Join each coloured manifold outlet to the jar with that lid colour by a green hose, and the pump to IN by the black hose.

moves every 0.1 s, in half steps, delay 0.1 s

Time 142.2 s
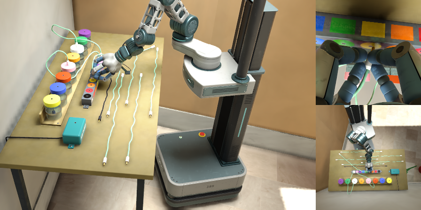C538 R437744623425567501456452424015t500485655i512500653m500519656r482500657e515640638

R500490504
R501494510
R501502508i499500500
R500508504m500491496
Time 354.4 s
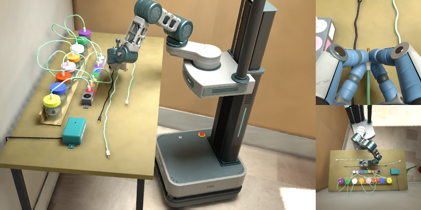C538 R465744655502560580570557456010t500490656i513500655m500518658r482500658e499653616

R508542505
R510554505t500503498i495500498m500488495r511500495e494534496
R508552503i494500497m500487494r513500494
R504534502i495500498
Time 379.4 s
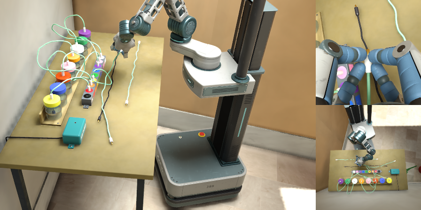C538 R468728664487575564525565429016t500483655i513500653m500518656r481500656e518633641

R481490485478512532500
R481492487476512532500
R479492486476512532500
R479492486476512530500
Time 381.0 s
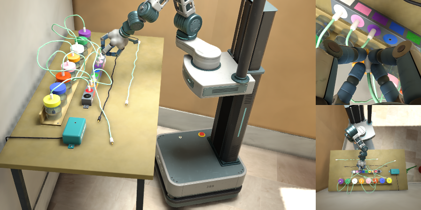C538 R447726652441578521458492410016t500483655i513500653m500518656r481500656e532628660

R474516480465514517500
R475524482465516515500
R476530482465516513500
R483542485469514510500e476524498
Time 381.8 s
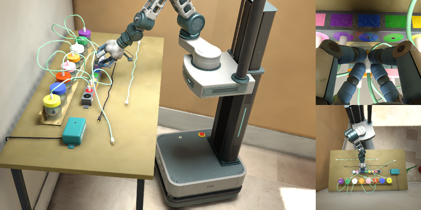C538 R439740646430572502447451431016t500483655i513500653m500518656r481500656e524635658

hold
hold
hold
hold
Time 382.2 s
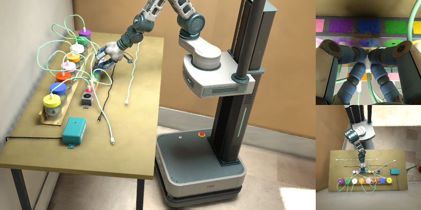C538 R439742646430572502447451431016t500483655i513500653m500518656r481500656e522636658

R500506500496500498500
R500514500492502497500
R498514500
R500512498
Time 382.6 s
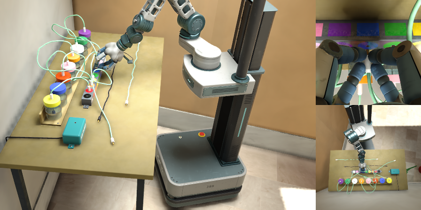C538 R439744646431573500446449433016t500483655i513500653m500518656r481500656e521636658

R500510498
R500510500
R500506502
hold
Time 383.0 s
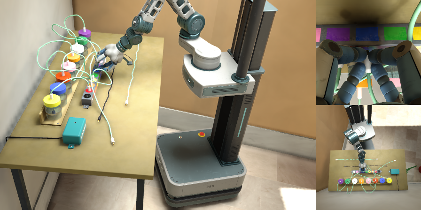C538 R439746645431573500446449433016t500483655i513500653m500518656r481500656e520638658

hold
hold
hold
hold
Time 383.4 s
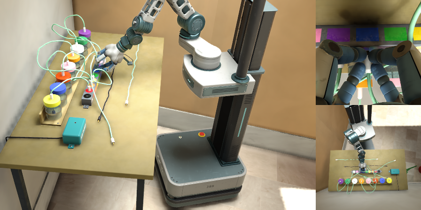C538 R439746645431572500446449433016t500483655i513500653m500518656r481500656e520638658

hold
hold
hold
hold
R500508500t500501499i498500499m500491496r509500496
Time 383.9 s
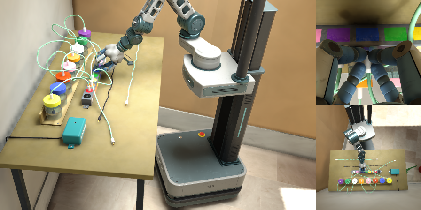C538 R439746645431572500446449433016t500483655i513500653m500518656r481500656e520638658

R500512500t500505498i492500496m500485493r515500493
R500516500t500506497i491500495m500484492r517500492
R500518500m500484492
Rt500501500i499500499m500488494r513500494
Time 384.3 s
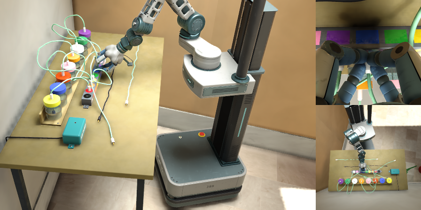C538 R439747645431572500447449433011t500487653i508500651m500517655r482500656e519638657

R502512502t500495503i508500504m500497499r504500499
R502512502t500493503i510500505m500499500r501500500
Rm500499500
Rt500498501i498500499m500492496r509500496
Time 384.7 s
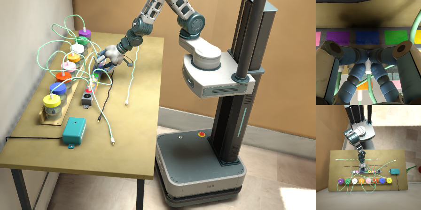C538 R439747645430572500447448433013t500486653i514500654m500518656r481500656e518639657

Rt500503499i491500495m500484492r516500492
Ri489500494m500483491r517500491
R500506500i493500497m500486493r514500493
R498500498t500495502i503500501m500495497r506500497
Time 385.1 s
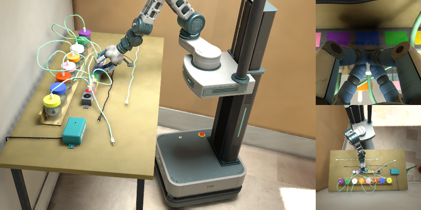C538 R439748646431572500447449433009t500488653i509500652m500516655r483500655e518639657

R494492498501500490500t500489504i512500505m500505501r496500501
R490486501502500480500t500488505i514500505m500510503r491500503
R488482503504500472500t500488505m500511504r490500503
R488482503503498468500t500490503i506500502m500510503r491500502
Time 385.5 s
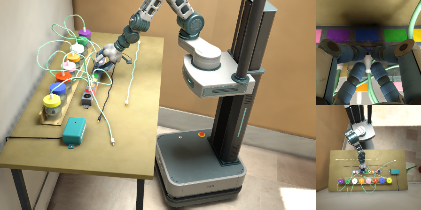C538 R439746646438578501442455432022t500480656i520500656m500520656r479500656e519637658

R490486501504498474500t500494502r496500501
R496490500t500501500m500501500r500500501
R500496500500500496500t500503499m500498499r502500500
hold
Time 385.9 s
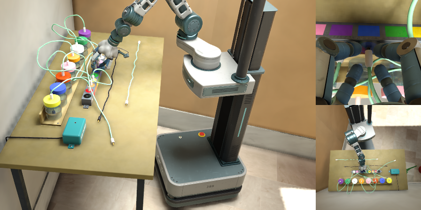C538 R437744646450587502437465431035t500473658i524500657m500527658r474500658e517636660

hold
R498504498t500506500i494500500m500494500r507500500
R498508498t500512500i488500500m500488500r512500500
R498510500t500511500m500488500
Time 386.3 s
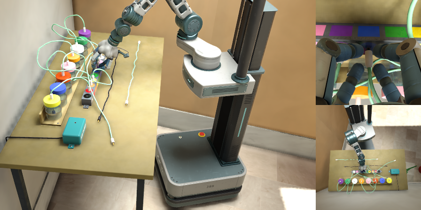C538 R437744646450587502436465431025t500478658i521500657m500523657r478500658e517636660

R500508500t500506500i495500500m500500499r503500500
R504512502t500502498i497500498m500494497r507500496
R504514502t500507495i488500492m500484491r517500490
R504512502t500514492i479500487m500473486r526500485
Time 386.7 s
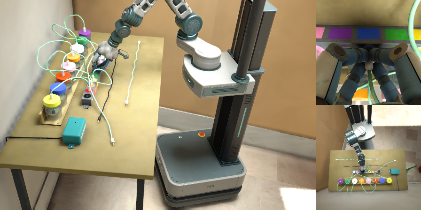C538 R437746646450587502437465431013t500487656i513500657m500519658r484500658e516636660

R504512502t500520488i469500478m500464477r535500476
R502516502t500524483i463500469m500458467r542500466
R502520502t500522484i464500471r542500467
R502524502t500521485i465500472m500459468r541500468
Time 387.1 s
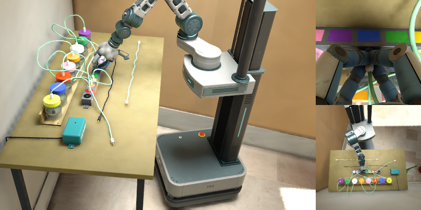C538 R437747646449586501437464431006t500492654i509500655m500517657r486500657e516637660

R502528502i466500472m500459469
hold
hold
Ri465500472m500458468
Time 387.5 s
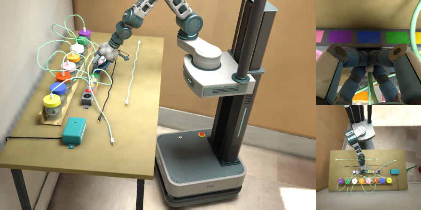C538 R437747646448586501437463431006t500492654i509500654m500517657r486500657e515637659

R500520500t500519487i468500475m500461471r538500471
R498508500t500507495i483500488m500476485r523500485
R496502498t500490502i505500500m500497497r500500497
R496502498t500484504i515500503m500507501r490500501
Rt500483504i516500504m500508501r489500501
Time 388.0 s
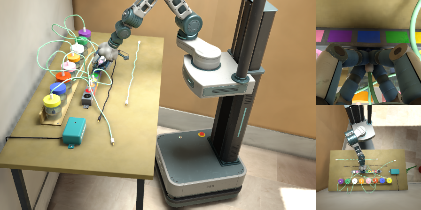C538 R437747646450587502437465431009t500490654i511500654m500517657r485500657e515637660

Rt500487503i514500503m500508501r490500501
R506506504t500489503i512500503m500504500r496500500
R516510503t500490503i512500503m500501500r500500501
R530506504t500490504m500499500r502500500
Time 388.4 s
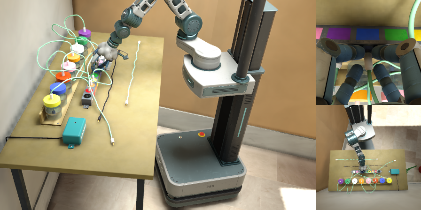C538 R437746645450586501437464431028t500479655i521500656m500525658r474500657e515637660

R544488503t500497501i502500501m500495498r504500498
R548470502t500505498i490500496m500489495r510500495
R544458499t500513494i480500492m500483492r515500492
R536468499t500512494i481500491m500484492r515500492
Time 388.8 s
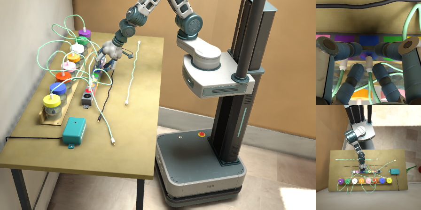C538 R444743646450587502437465431026t500476657i524500656m500521656r478500656e522633661

R518484499t500495503i508500504m500509504r492500504
hold
hold
R484508499499500492500
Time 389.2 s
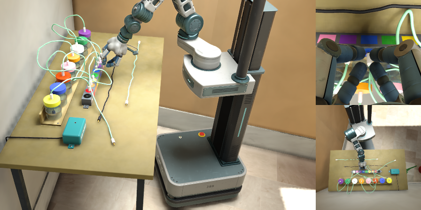C538 R449739646450587502437465431022t500478656i519500656m500519655r480500655e527630663

R468514501501500484500
R456520499500500480500
R456518499500500480500
R460516501499500486500
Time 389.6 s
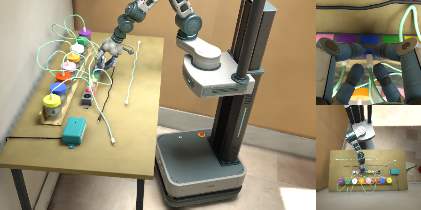C538 R444742646458591502434471431029t500476657i524500658m500524657r476500657e520633661

R466512499
R480508500
Re498508502
hold
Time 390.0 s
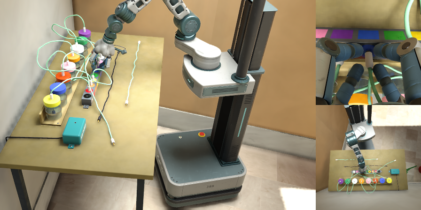C538 R437744646465593501432475431029t500476657i524500658m500524657r476500657e513636660

hold
hold
Rt500512500i488500500m500489500r511500500
R502500502500502500500
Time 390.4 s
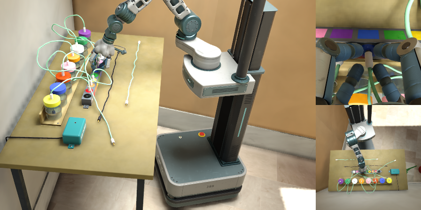C538 R437745646464593501432475431029t500476657i524500658m500524657r476500657e513637661

R502504502t500503499i497500499m500497499r503500499
R502508502t500508495i487500493m500485493r514500493
R500510502t500517491i475500485m500472484r527500485
R498510504t500525485i464500474m500461473r538500474
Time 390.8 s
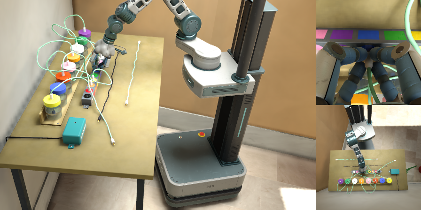C538 R437745646464593501431475432013t500486656i514500656m500518657r483500657e513637661

R500516504t500523484i464500471m500458467r541500468
R500520504
R500526504r541500468
R500530504
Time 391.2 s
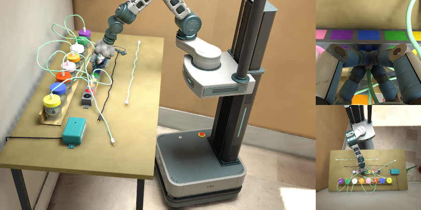C538 R437745646463593501432474432005t500492654i509500654m500516657r485500656e513637661

R500524502
R502524504
hold
hold
R502512504
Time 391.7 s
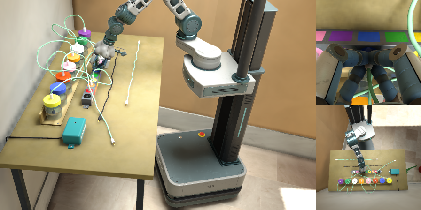C538 R437747646463593501432473432006t500491654i509500654m500516657r485500656e512638660

R502502504
R502496502m500458467
R502492502
R502496502
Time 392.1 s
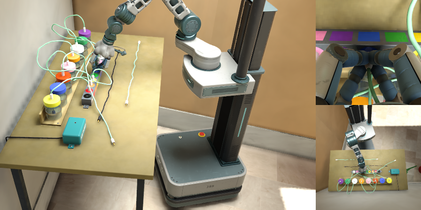C538 R437746646464593501431475432006t500491654i509500654m500516657r485500657e512638660

R500500502
hold
hold
R498500500t500522485i465500472m500459468
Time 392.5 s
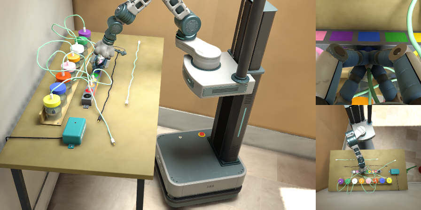C538 R437746646464593501431475432006t500491654i509500654m500516657r485500657e512638660

R498496500t500514490i475500481m500468478r531500478
R506482502t500498499i497500496m500490493r509500493
R516462503t500486503i513500502m500507500r493500500
R530426502494504500500t500485504i515500503m500509501r490500501
